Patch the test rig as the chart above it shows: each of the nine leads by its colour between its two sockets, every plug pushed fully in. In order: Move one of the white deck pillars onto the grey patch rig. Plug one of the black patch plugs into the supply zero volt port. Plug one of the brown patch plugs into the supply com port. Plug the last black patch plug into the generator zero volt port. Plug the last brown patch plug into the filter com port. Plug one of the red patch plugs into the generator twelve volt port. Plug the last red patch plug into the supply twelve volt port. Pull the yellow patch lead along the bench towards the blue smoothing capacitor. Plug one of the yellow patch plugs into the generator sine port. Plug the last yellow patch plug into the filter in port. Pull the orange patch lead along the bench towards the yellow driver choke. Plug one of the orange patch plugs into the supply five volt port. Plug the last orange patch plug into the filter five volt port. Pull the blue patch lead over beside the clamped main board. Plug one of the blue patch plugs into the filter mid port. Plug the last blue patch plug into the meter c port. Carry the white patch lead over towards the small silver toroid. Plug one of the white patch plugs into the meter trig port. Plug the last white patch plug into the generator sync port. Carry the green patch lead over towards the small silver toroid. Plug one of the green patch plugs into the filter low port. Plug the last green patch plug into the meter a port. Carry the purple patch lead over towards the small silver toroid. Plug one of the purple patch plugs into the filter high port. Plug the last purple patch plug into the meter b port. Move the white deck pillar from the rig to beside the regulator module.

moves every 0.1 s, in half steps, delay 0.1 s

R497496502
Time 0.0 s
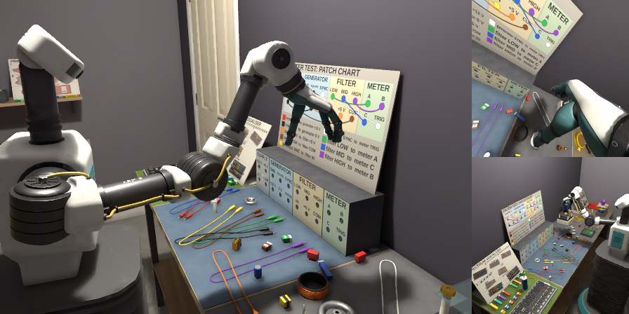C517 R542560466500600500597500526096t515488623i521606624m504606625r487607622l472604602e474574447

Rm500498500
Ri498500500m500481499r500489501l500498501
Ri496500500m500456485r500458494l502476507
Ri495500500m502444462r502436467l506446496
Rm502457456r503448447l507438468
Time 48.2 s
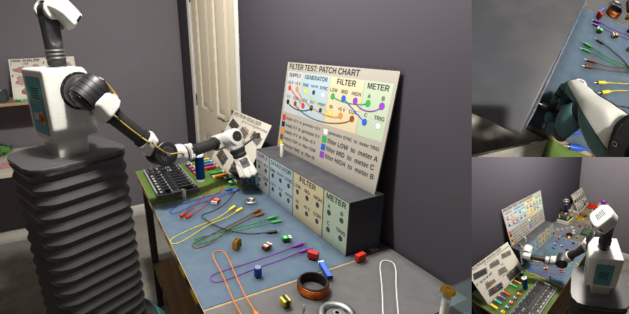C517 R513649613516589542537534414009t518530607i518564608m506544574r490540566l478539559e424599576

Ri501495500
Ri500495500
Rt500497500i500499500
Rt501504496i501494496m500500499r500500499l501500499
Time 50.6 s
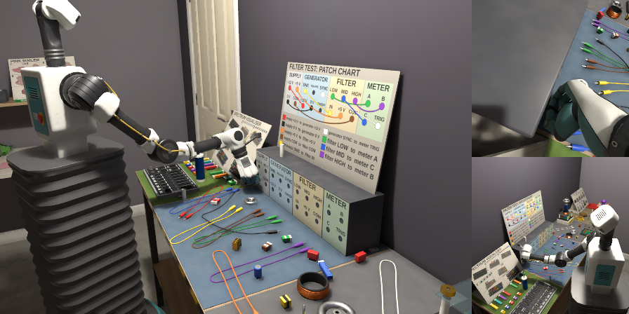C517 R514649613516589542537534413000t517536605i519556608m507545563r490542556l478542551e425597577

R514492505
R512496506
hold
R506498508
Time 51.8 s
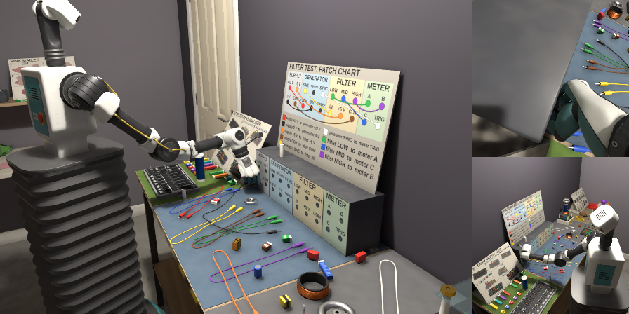C517 R515649613515589542537534413000t516536605i519556608m507545563r490542556l478542551e426596578

hold
R512494509
hold
Rt505517491i504482487r500501500
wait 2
R500498503500500500500t503509496i502490494
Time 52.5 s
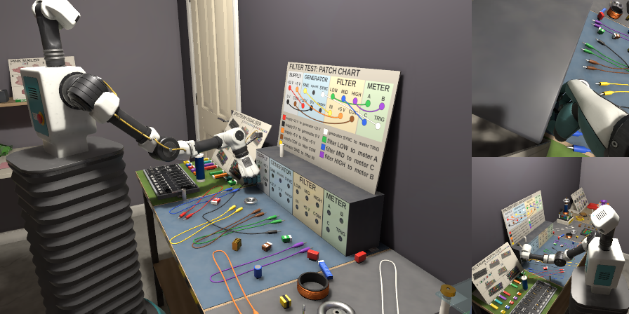C517 R515649613516589542537534413000t516536605i519556608m507545563r490543556l478542551e427596578

R497498502t499500500i500499500r500499500
R497496502t500498500i500502500
R497496502500498500500t499496500i499504500
Rt500490500i499512499m500499503r500499502l500499501
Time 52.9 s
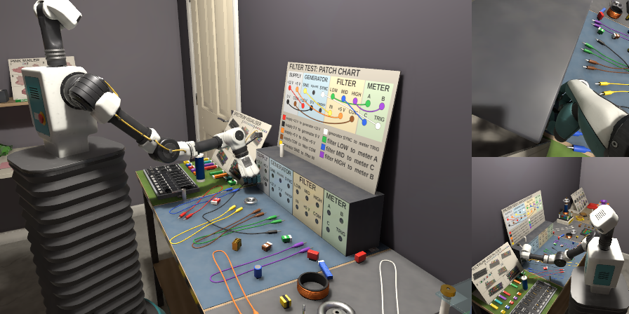C517 R515649613516589542537534413003t516534606i518558608m507545563r490542556l478542551e426596578

R496494501t498477504i497525501m500499506r500497503l501498505
R494488499t497481507i497524506r500499506l500499504
R491480494t499486506i498514506m500500506l501498504
R484466482499498498500t500496503m500500506r500500503l501499504
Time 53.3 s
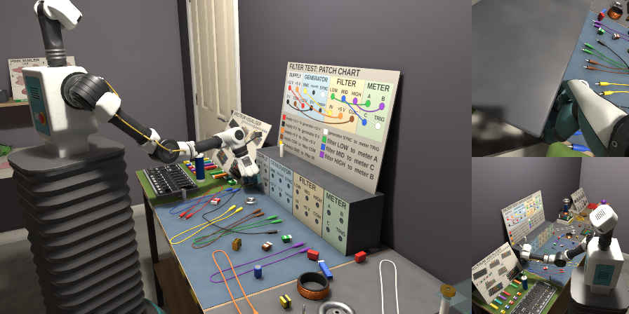C517 R515648614515589542537534414035t514514611i515583612m507544568r490540560l478540555e426597577

R478454467495496496500t501498501i500499501r500500502l501499504
R476458441491492494500t500500501r500500502
R479470418488488491500r500500502
R485482402484484489500m500500501r500500502l500500501
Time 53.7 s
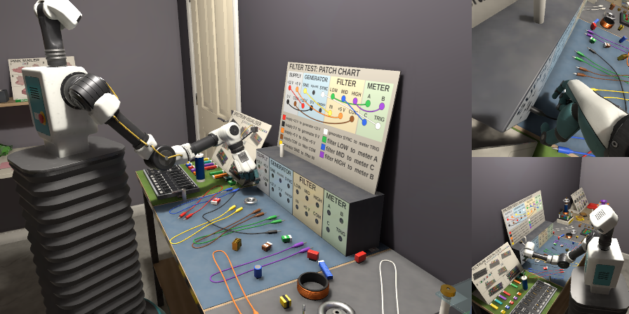C517 R511641605517591539541530414038t515511613i515583614m507544573r490540564l479539559e423602571

R485488399484482489500t501500500r500500502
R482492401484484489500
R477494402484484489500
R474500405486486491500
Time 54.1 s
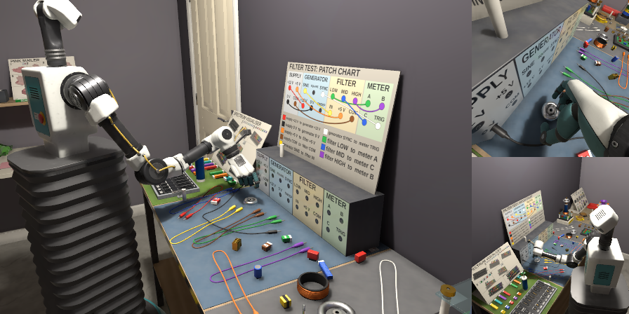C517 R508639585520593532553517417038t515511613i515583614m507544574r490540566l478539559e418609552

R476504403484484492500
R479512408484484492500
R482518419484484492500
R485528439488488494500
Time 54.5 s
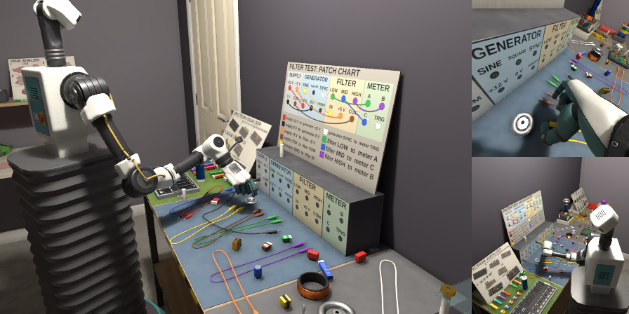C517 R504641566522595524562505422038t515511613i515583614m507544574r490540566l478539559e414610530

R489530466492494496500
R495522486496498498500
hold
R500498503
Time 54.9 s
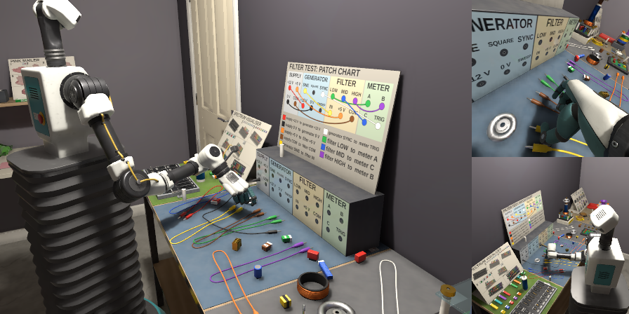C517 R503646559523595520566500425038t515511613i515583614m507544574r490540566l478539559e410609520

hold
hold
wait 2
R501498504
hold
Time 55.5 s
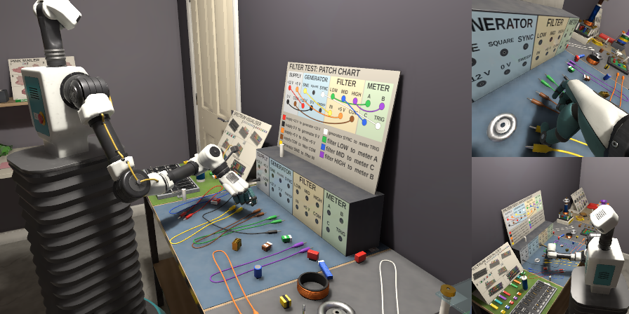C517 R503646559524595520566500425038t515511613i515583614m507544574r490540566l478539559e410609520

hold
R498496501
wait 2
Rt501511493i502488494
hold
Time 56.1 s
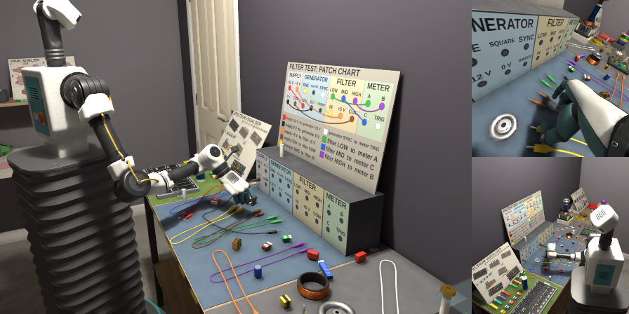C517 R503646559524595520566500425037t515511613i515583614m507544574r490540566l478539559e410609521

Rt501510494i501489495
Ri501494498
hold
hold
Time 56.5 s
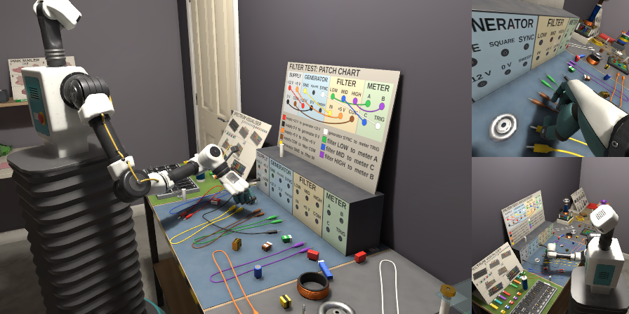C517 R503646559524595520566500425019t516523606i517569608m507544574r490540566l478539559e410609521

Rt501503500i500499500
hold
hold
Rt500502499i501496499m500500499
Rt500501500i500500501m499500500
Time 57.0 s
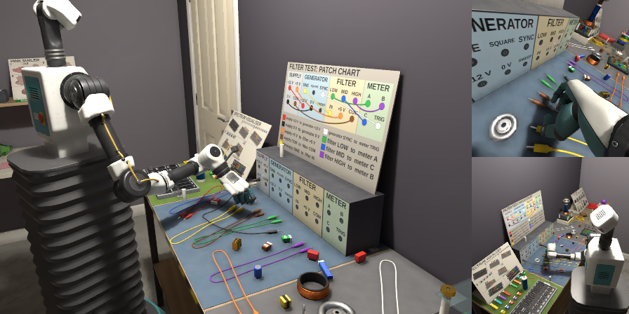C517 R503646559524595520566500425015t517526606i517568608m507544574r490540566l478539559e410609521

Rt500504499i501496499m500500499r500500499l500500499
R501498502500496500500t500499501i499502501m500500501r500500501l501500500
R504502502500486500500
R510506500500476500500r500500501
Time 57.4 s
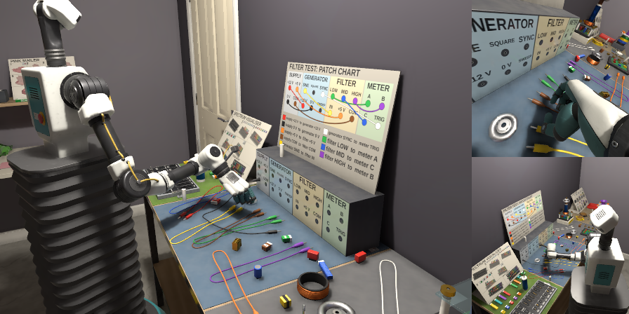C517 R503646559523595521566500425011t517528606i518565607m506544574r490540565l478539559e410609520

R513510498500468500500t500499500i500501500
R516512498500462500500
R517512500500460500500
R517512500500458500500
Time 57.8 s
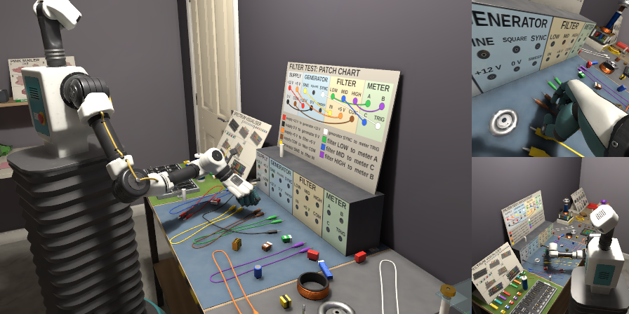C517 R506649559518595525580500440015t517526607i517567608m506544575r490540566l479539559e411605514

R517510500500458500500
R517510500500460500500
R517510500502460499500
R516512501502460499500
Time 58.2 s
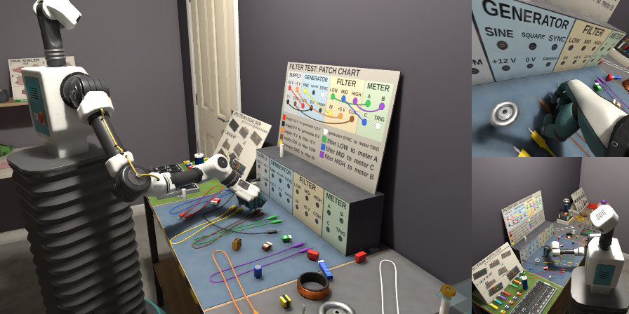C517 R509652559510595529594500465015t517526606i517568608m506544575r490540566l479539559e414600507

R517512500500458500500
R515516504500468500500
R509522508500482500500
R500524510
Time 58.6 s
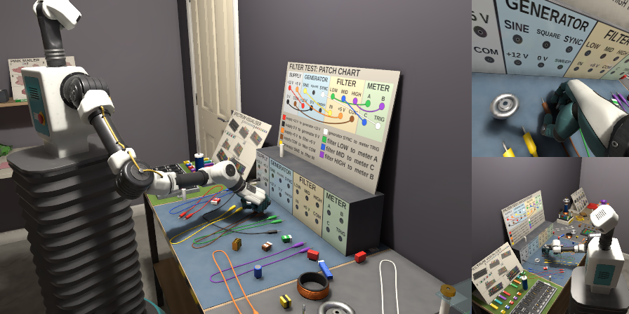C517 R512655559502595531600500491015t517526606i517568608m506544575r490540566l479539559e417597505

R499516508
R498508504
hold
R497500500500508500500
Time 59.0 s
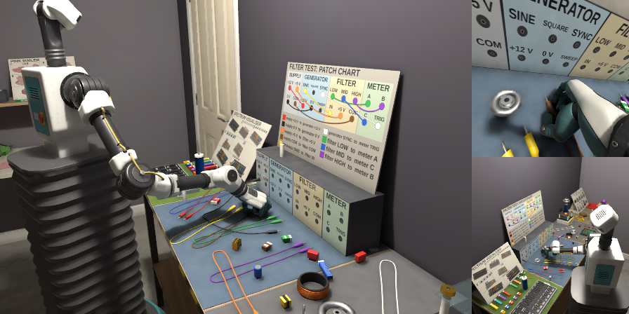C517 R513659560502595531600500494015t517526606i517568608m506544575r490540566l479539559e417599509

R496498498500522500500
R494498499500534500500
R496498501500540500500m500499499
R496498501500540500500
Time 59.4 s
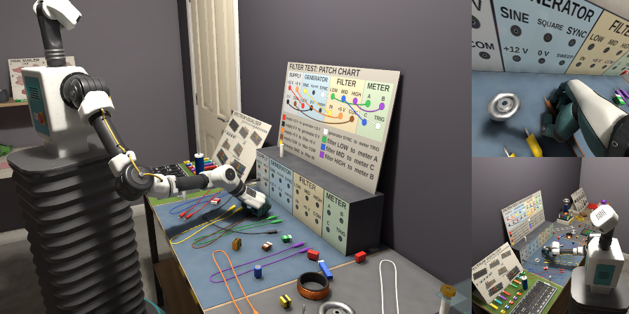C517 R513659560506595531598500482015t517526606i517568608m506544575r490540566l479539559e415601510

R496500501500540500500
R494500499500538500500
R494498499500538500500
R496500501500530500500
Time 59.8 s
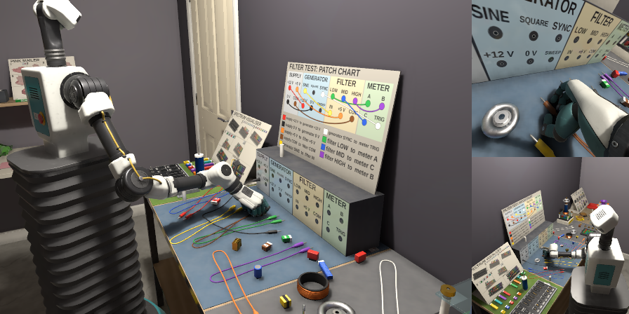C517 R512659560514595528590500456014t517526606i517567608m506543574r490540566l479539559e413605516

R497504502498516501500
R498506501
R497506500i499500499m499500501
hold
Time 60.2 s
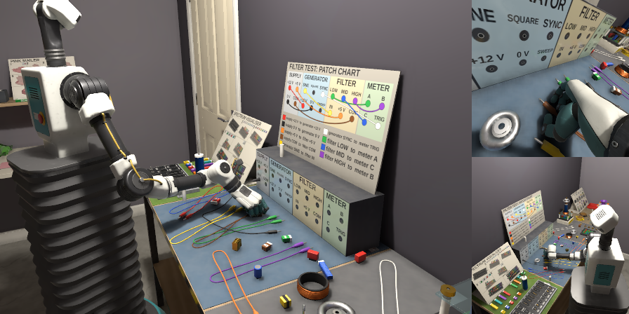C517 R512659560518595525583499445014t517526606i517567608m506543574r490540566l479539559e413607521

hold
Rm500501500
Ri499501501
Rt500505500i500496501
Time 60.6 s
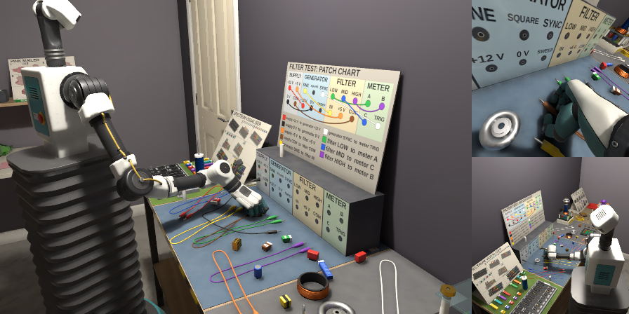C517 R512659560518595525583499445014t517526606i517567607m505543574r490540566l479539559e412608521

hold
R498506501i500495500
Ri501495500
Rt500501500i501495500
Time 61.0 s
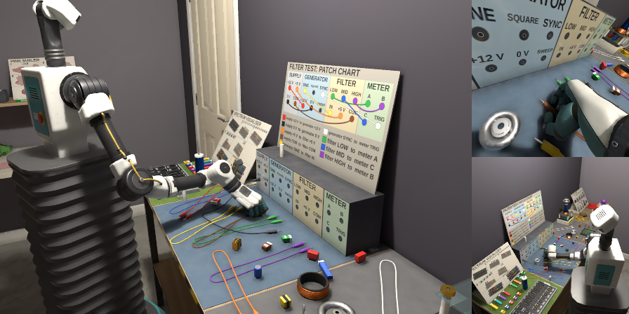C517 R512659560518595525583499445009t517531606i518564608m506544574r490540566l479539559e413608521

Rt500502500i501495500
Rt500502500i500494500
Rt500503500i500494500
Rt500500499i500499498
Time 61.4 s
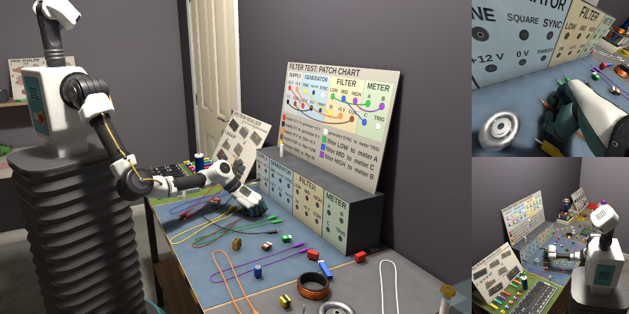C517 R512659560518595525583499444004t517532607i518559609m506544574r490540566l479539559e413608521

Rt501502498i501497497m501500499r500500498l500500499
Rt501505497i501495496m501500497r500500497l500500497
hold
Rt500505498i501495498m500500497r500500497
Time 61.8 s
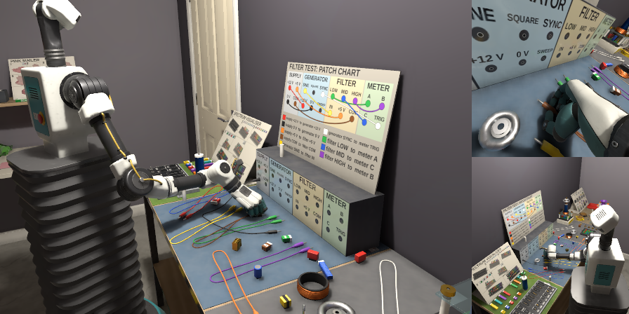C517 R512659560518595525583499445002t518533606i519557607m506544573r490540565l479539558e413608521

Ri501495498m500500497r500500497l501501497
Rt500505498i501494498m500500497
Rm500500497r500500497
Rm500500497r500500497l500500498
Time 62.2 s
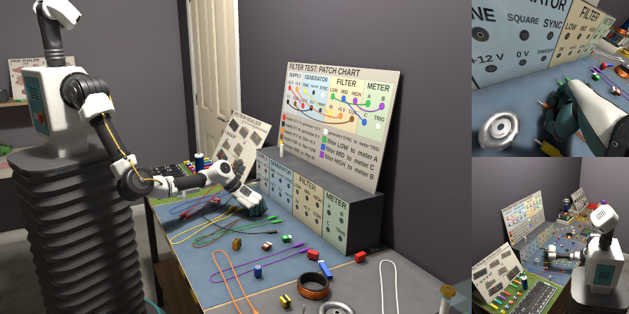C517 R512659559518595525583499445001t518534605i519557607m506545570r490540561l479540555e413608521

hold
Rm500500497r500501497l500500498
R496506501
hold
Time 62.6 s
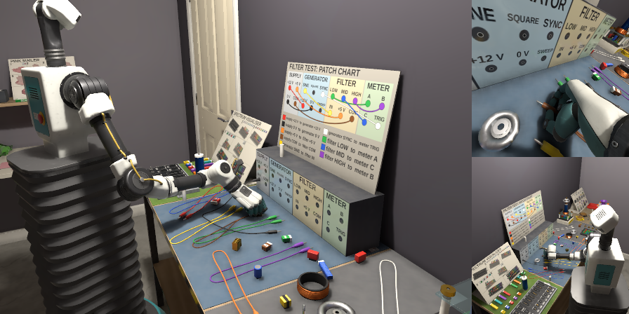C517 R512659560518595525583499445001t518535605i519557608m506545568r490540558l479540553e413608521

Rm500500497r499501499l500501499
hold
hold
Ri501494497m501500498r500502499l500501499
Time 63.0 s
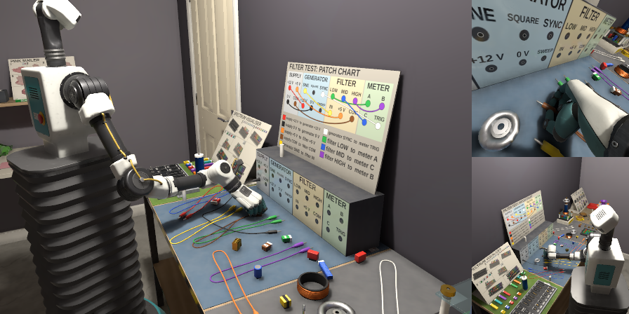C517 R512659560518595525583499445001t518535605i519557608m506545565r490541557l479541551e413608521

hold
hold
hold
R497496500
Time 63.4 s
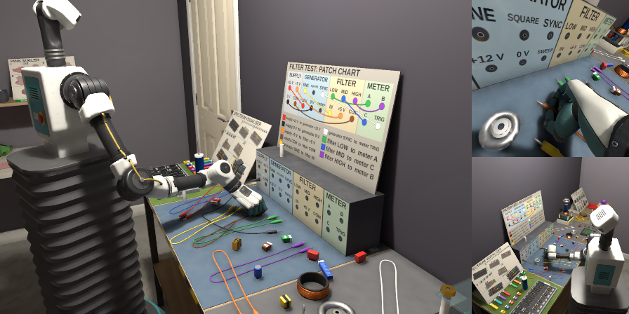C517 R512659560517595525583499445001t518535605i519557608m507545563r490543556l478542551e413608521

R498488501500500500500t501510496i502490494m500500501r500500501l500500501
R498476501t502516492i504484490
R500468503t502514493i503486491
R498454511503504500500t502509496i502491495m500500499r500500499
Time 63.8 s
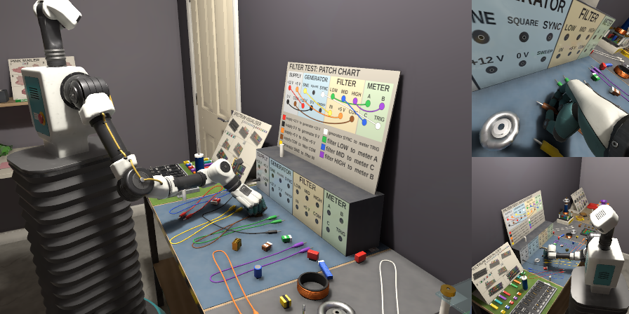C517 R512658559517595525583499445000t517535605i519556608m507545564r490543556l478542551e413607520

R497442522505512504500t501507497l500500499
R497440540510520507500
R499448556513526510500t501508496
R501458569516530511500t502511494i502489493l501500500
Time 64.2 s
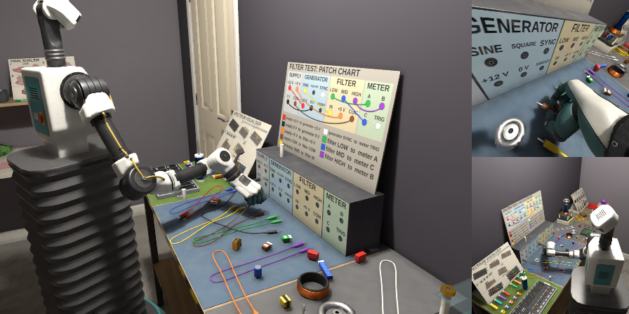C517 R512648563517595527579503439001t517535606i519556608m507545563r490543556l478542551e415606521

R503462575514530512500t502509496i501491495
R504470576514530512500t502508496i502492495
R503478575514530512500
R494494569515530514500
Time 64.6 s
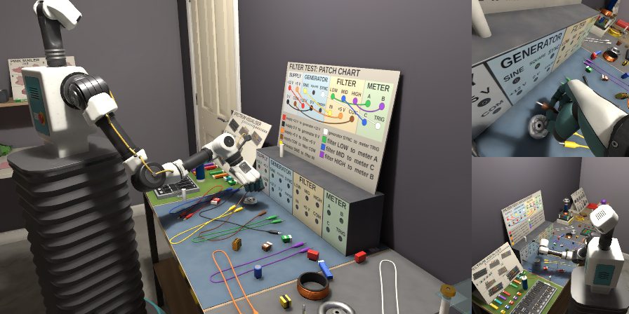C517 R513641578516593534564516425001t517535606i519556608m507545563r490543556l478542551e420608539

R484510562517530513500
R483528555514528512500
R490538550513526510500
R505534541509518508500
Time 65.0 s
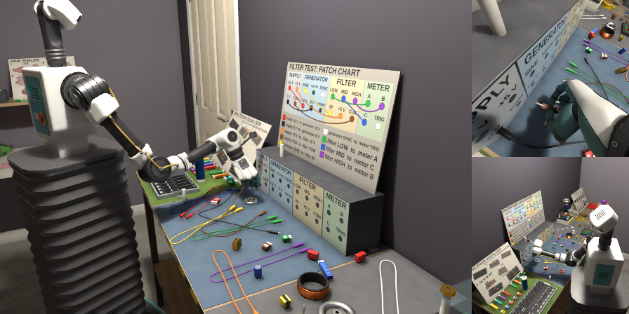C517 R511643590516590540546529416001t517535606i520556608m507545563r490543556l478542551e421607554

R515526531504510505500
R515512516501504502500t502509496i500491494
Rt502508496i500492495
hold
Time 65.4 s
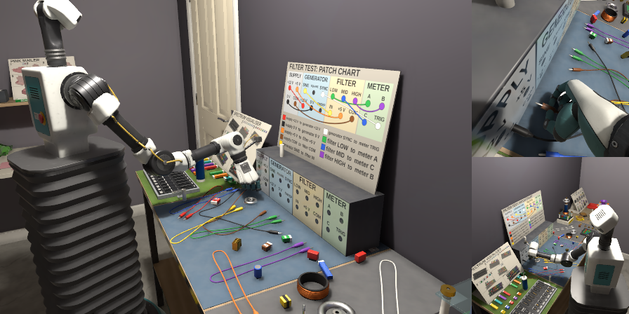C517 R513649597515589542537534413001t517535606i520556608m507545563r490543556l478542551e424604563

Rt502508497
hold
hold
hold
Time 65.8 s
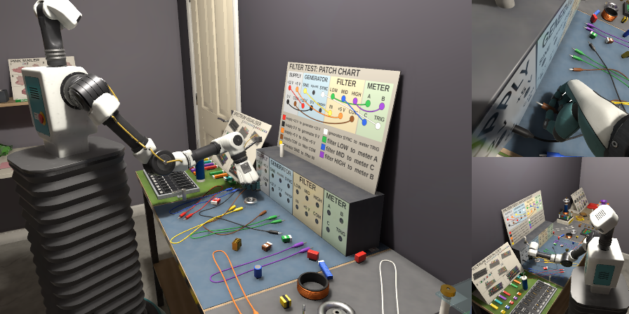C517 R513649597516589542537534413001t517535606i519556608m507545563r490543556l478542551e424604562

R498496501
R501496502
R505496504
R509496506
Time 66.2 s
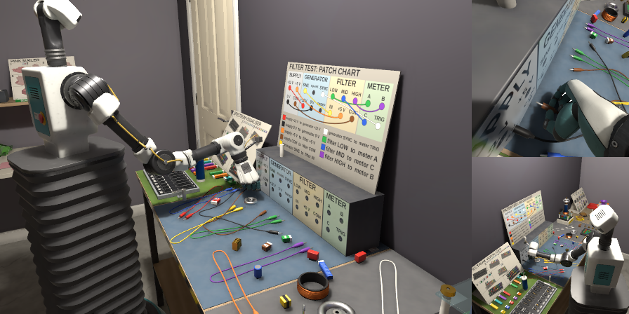C517 R514649597515589542537534413001t517535606i519556608m507545563r490543556l478542551e424604563

R511496504
R508498504
R507498502
R505496504
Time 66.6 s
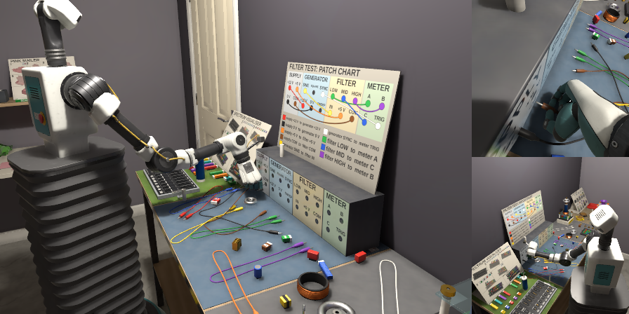C517 R516649598515589542537534414001t517535606i519556608m507545563r490543556l478542551e426602564

R504496502
R502494503
R501496502498498501500
R501494502500496503500
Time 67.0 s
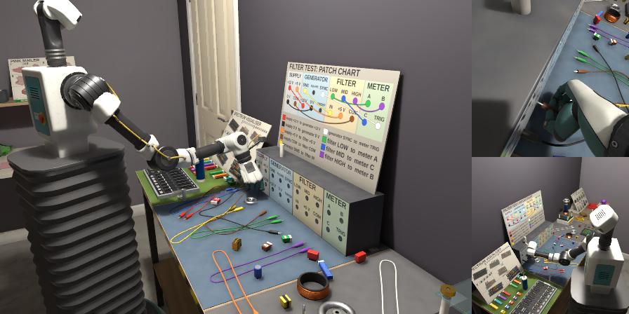C517 R517649599515589542537534413001t517535606i519556608m507545563r490543556l478542551e427601565

R503494500498496504500
R503494500498496504500
R504494502t502509496i502491495
Rt502511494i502489493
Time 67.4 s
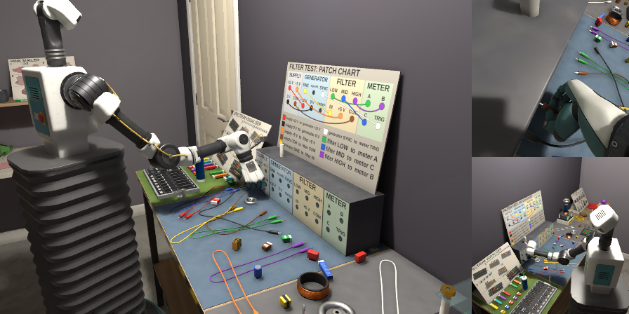C517 R518649599512590541538534414001t517535606i519556608m507545563r490543556l478542551e428599566

R501494502500498500500t503513493i503487492
Rt503515492i502485490
R497494502502500499500t503517491i500482487
hold
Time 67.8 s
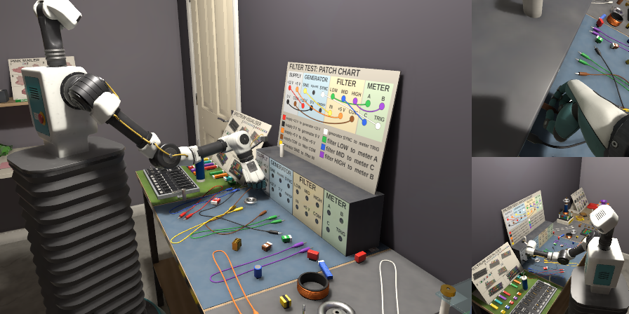C517 R518649599511590541539534414000t517535605i519556608m507545563r490543556l478542551e429599567

Ri504483489
hold
hold
hold
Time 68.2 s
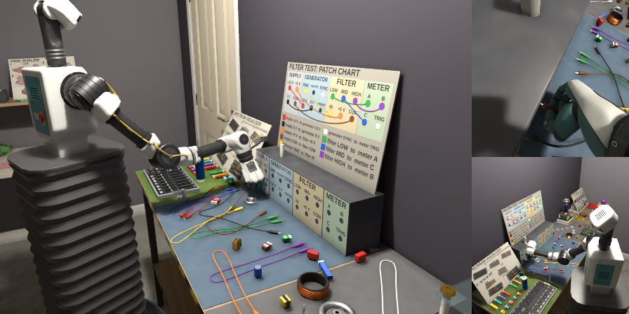C517 R518649599512590542538535414000t517535606i519556608m507545563r490543556l478542551e428599566

R502494503t503513493i503487491
R506494505t502509496i502490494m500500499r499501499l500501499
R510492507t503508496i502491494
R512494509499500498500t503510495i502489493l500500501
R512496509t503512494i503487492l500499501
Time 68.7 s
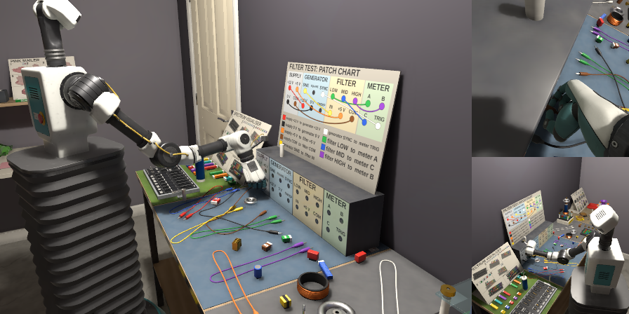C517 R519649599512590542538535414000t517535606i519556608m507545562r489543555l478543550e429598567

R511494512t503514493i502485490m500500501r500500501
R515490514t503516492i500483487
R517492513500498500500t505517491i504482487l501500500
R518492514
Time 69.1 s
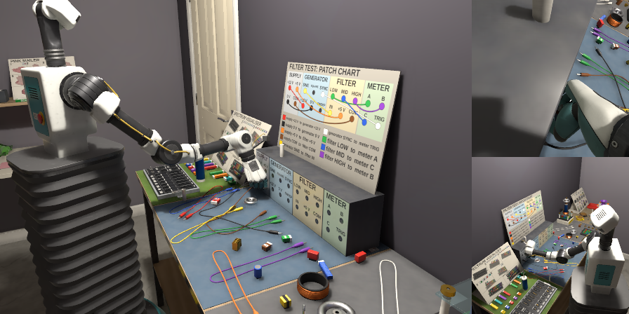C517 R520649599511591541538534414000t516536605i519556608m507545563r489543556l477542551e431596569

R518492514
R513494510
R513494510t504517490i504482488
R513492510
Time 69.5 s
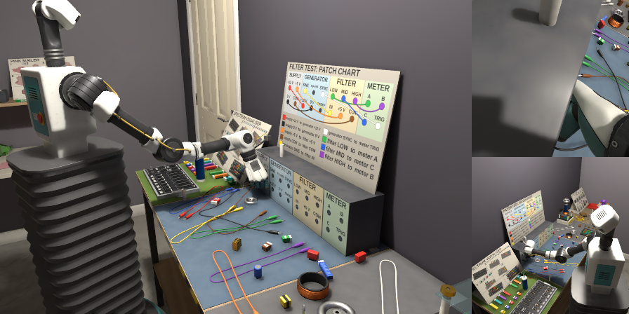C517 R521649600511591541538534414000t516536605i519556608m507545563r490543556l478542551e432594571

hold
hold
R511492512
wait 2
R502494506t502509496i502490495
R497496502499500498500t500499500i500499500
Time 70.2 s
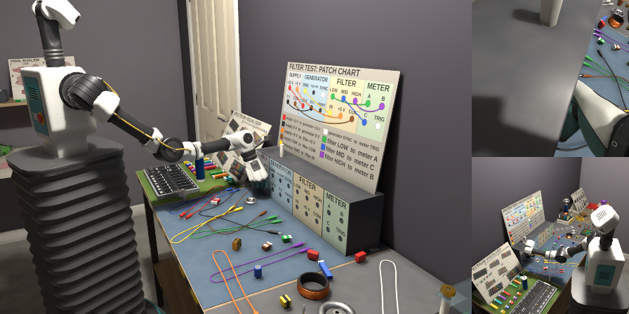C517 R522649600511591541538534414000t515536605i519556608m507545563r490543556l478542551e432594571

R496496501t500498500i500502500
Rt500496500i500504499
Rt500493501i499508499m500499503r500499502l500499501
R496494501t501492501i499508499m500499507r500498506l501497503
